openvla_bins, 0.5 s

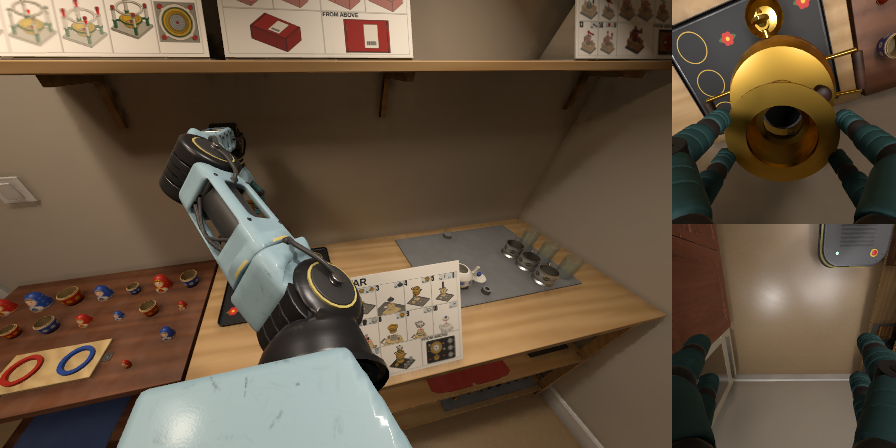R 372 494 -257, 0 81 59, -21 -57 79, 112, tips 19 -66 131, 19 66 131, -19 66 131, -19 -66 131. L -296 -59 733, 0 81 59, -99 -8 12, 81, tips 19 48 131, 19 -49 131, -19 -50 132, -19 46 131. Base. Head 78 36. Camera 1517, 0 -81 -59

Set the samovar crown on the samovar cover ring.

128 128 128 128 128 128 255 128 128 128 128 128 128 128 128 128 128 128 128 128 142 138 128 128 128 151 128 128 128 128 128 128 128 128 128 128 128 128 128 128 128 128 128
